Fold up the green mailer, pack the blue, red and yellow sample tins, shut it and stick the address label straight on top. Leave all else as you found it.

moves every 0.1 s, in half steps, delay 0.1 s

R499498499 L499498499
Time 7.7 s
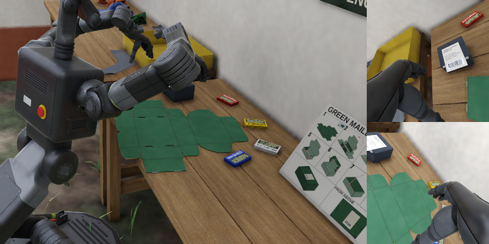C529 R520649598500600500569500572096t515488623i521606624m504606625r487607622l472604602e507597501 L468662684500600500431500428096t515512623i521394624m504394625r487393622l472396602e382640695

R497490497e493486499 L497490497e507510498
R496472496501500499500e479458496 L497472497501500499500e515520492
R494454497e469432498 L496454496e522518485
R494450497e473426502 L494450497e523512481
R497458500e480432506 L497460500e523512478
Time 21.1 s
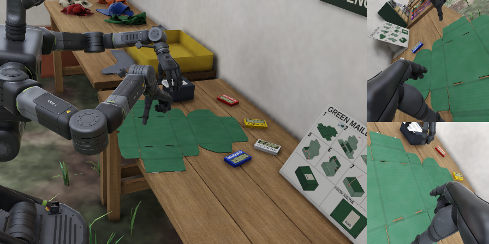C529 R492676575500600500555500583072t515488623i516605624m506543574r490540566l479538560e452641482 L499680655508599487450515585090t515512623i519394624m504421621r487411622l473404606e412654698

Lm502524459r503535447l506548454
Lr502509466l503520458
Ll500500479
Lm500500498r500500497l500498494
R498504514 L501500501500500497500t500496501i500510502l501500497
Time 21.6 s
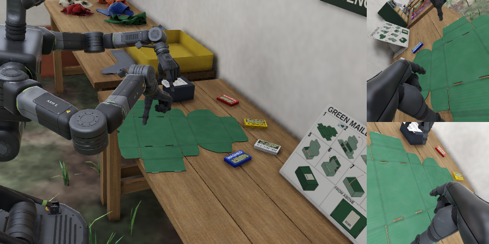C529 R492676575500600500555500583072t515488623i516605624m506543574r490540566l479539560e452641482 L499680655508599487450515585072t515512623i515395624m506457575r490460567l478461563e412654698

R500520550 L509506503504496493500t500490501i500515501
R503536582499498499500 L516512507507494487500t500489501i500516497
R504546595 L519514506508492486500t500488500i500512491l500500499
R503554585 L519512506508492486500t500490496i501512484
R500568558501498499500e516530548 L517512505508492486500t500488488i501509486
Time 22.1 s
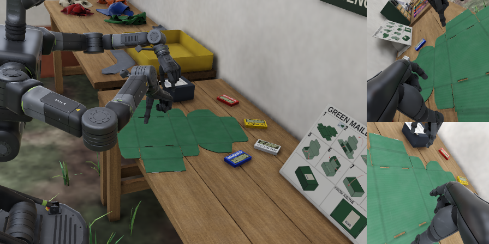C529 R493683591500600499555501584072t515488623i516605624m506543574r490540566l479539560e460646497 L503683657516598492448516584048t515499624i515415619m506457574r490460566l479461560e411655699

R500584533 L517512505509492484500t500488483i500503492
R500596511 L520514505509492484500t500493489i500501497
R499594501 L520512505509492484500t500496493
R498570496 L520514505508492486500t499499501i500503499r500500499
R499542499 L519514504508492486500t500500499i500501500r501500500
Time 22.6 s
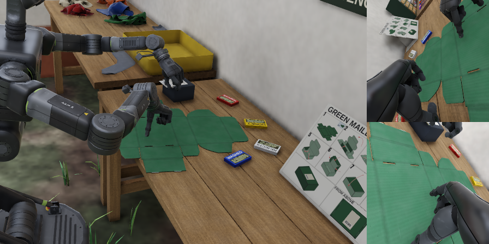C529 R493705597500600500554500584072t515488623i516606624m506543574r490540566l479539560e459656501 L508687659529596501444517581030t516485608i516422607m506457574r490460566l478461560e409658699

R499528499 L516518504507492487500t500499498
R497524497 L513522504505494489500i500499500
R497524497 L511530502505496491500i500499500
Rt501503501 L511536502504496493500r499500500
L510540501503496494500
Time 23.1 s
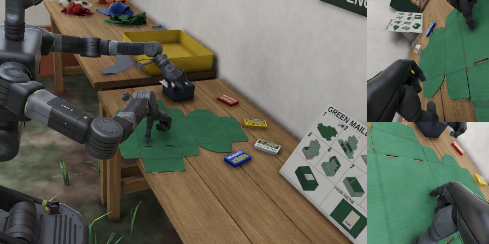C529 R493708598501600500554499584074t514485622i515605624m506543574r490540566l479539560e459657501 L513694660539592508441518579029t516483607i516423607m506457574r491460566l478461560e408661698

Rt502505502i501501500 L504546501
Ri501502500 L503548500501500499500
Rt502506502 L500542500501500499500
Rt502507502 L501522499
hold
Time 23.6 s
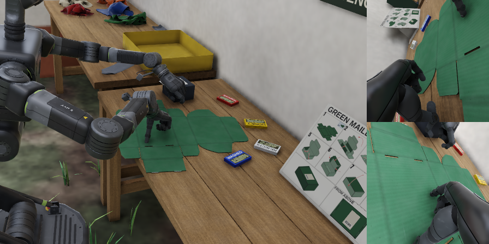C529 R493708598501600501554499584074t514485622i515605624m506543574r490540566l479539560e459657501 L513704660540591509441519578029t516483607i516423607m506457574r490460566l478461560e407666697

Rt502508503
Ri501501500
Rt503509503
hold
Rt503509503
L501498501
Rt503510503
L503498500
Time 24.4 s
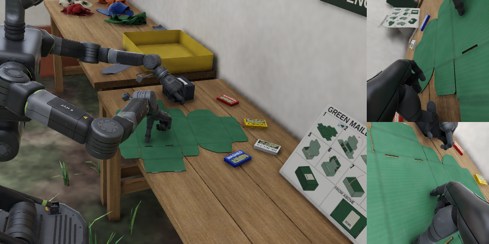C529 R493708598501600500554500584073t515486622i515606624m506543574r490540566l479539560e459657501 L514704661540591509441519578029t516483607i516423607m506457574r490460566l478461560e407666697

Rt503510503
hold
Rt503511503 L500500500
L500516500
R497526497 L500534497
Rt503512504i501500500 L500540494
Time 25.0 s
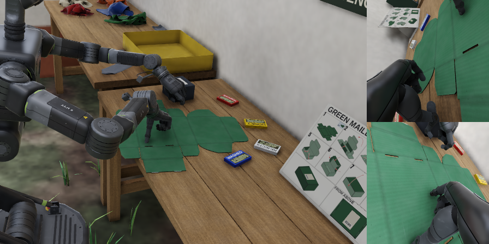C529 R493708598501600500554500584073t515486622i515606624m506543574r490540566l479539560e459657502 L514706660540591509441519578029t516483607i516423607m506457574r490460566l478461560e408668696

L501530493501500501500e501506496
L502516489
Rt503513504 L504506481
L505506477
L505506477t502501500
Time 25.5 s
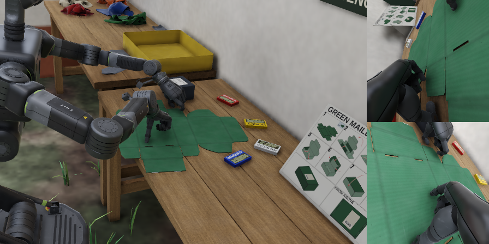C529 R493708598501600500554500584073t515487623i515606623m506543574r490540566l479539560e459657502 L514711657540591510441518578029t514483606i516423607m506457574r490460566l478461560e409668695

Rt503513504i501498500 L504506484
Lt503501500
Ri501497501
Rt504514504i502495502 Lt504500500
Ri502493503
Ri502491503 L501500493t505499500
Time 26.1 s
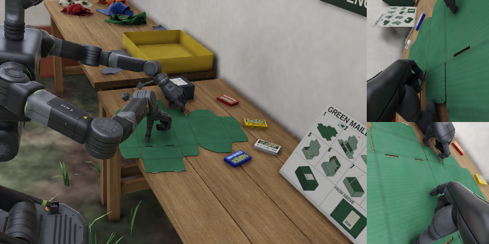C529 R493708598501600500554500584073t515486622i515606623m506543574r490540566l479539560e459657502 L515710656540591510441518579030t514484607i516423607m506457574r490460566l478461560e409668694

Rt504515504i502490503 L501486490
R496526496i501489503 L502470486
Ri501488503 L504454479t504498499
Rt503517504i501487503 L505446472
Rt503517505 L506448462t504497498
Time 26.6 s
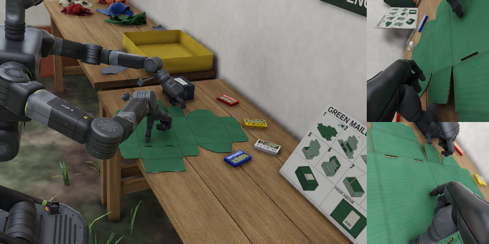C529 R493708598501600501554499584073t515485622i515604624m506543574r490540566l479539560e459657501 L515702654540591510441517578031t516486608i516423607m506457574r490460566l478461560e411666695

Rt504518505i502487503 L506460467t504496497
Rt504519505 L498486496
L492518526
L491556536
Rt503519505 L494570527t501500499e483524501
